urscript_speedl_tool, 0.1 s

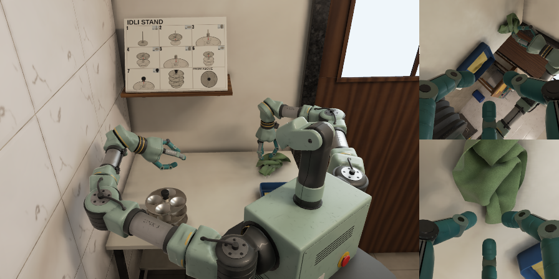R 243 866 1317, 0 100 0, 36 0 -93, 34, tips 0 -25 147, 22 13 146, -21 13 147. L -130 689 1037, 72 57 38, -15 -41 90, 39, tips 0 27 147, 24 -14 146, -24 -14 147. Base. Camera 959, -1 51 86, 100 2 0

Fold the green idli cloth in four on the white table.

speedl(in_tool([0.005, -0.105, 0.037, -0.03, 0.06, 0.64]), a=5) # right
rq_move(194) # right
set_thumb([0.000, 0.000, 0.000]) # right
set_index([0.000, 0.000, 0.000]) # right
set_middle([0.000, 0.000, 0.000]) # right
speedl(in_tool([0.000, 0.000, 0.000, 0.00, 0.00, 0.00]), a=5) # left
rq_move(184) # left
set_thumb([0.000, 0.000, 0.000]) # left
set_index([0.000, 0.000, 0.000]) # left
set_middle([0.000, 0.000, 0.000]) # left
set_base([0.000, 0.000, 0.00])
